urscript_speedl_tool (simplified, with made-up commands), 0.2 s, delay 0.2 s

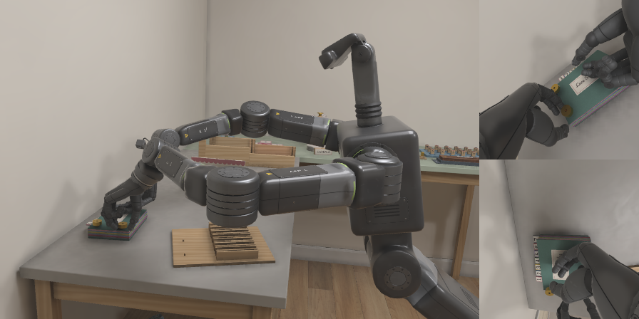R -323 409 1139, -66 32 -68, 22 95 23, 13, tips 15 33 124, 23 61 125, 6 61 126, -10 40 66, -21 39 60. L -281 431 1034, -1 100 0, 99 1 -17, 26, tips 14 -29 124, 23 -71 126, 7 -67 125, -10 -40 66, -22 -39 59. Base. Camera 477, 1 23 97, 100 -4 0

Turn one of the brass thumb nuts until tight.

right: speedl(in_tool([0.000, 0.000, 0.000, 0.00, 0.00, 0.00]), a=5)
right: rq_move(199)
right: set_thumb([0.000, 0.000, 0.000])
right: set_index([0.000, 0.000, 0.000])
right: set_middle([0.002, -0.006, -0.006])
right: set_ring([0.000, 0.000, 0.000])
right: set_little([0.000, 0.000, 0.000])
left: speedl(in_tool([0.014, -0.070, 0.000, 0.00, 0.00, 0.00]), a=5)
left: rq_move(189)
left: set_thumb([0.000, 0.000, 0.000])
left: set_index([0.002, 0.005, 0.000])
left: set_middle([0.000, 0.000, 0.000])
left: set_ring([0.000, 0.000, 0.000])
left: set_little([0.000, 0.000, 0.000])
set_base([0.000, 0.000, 0.00])
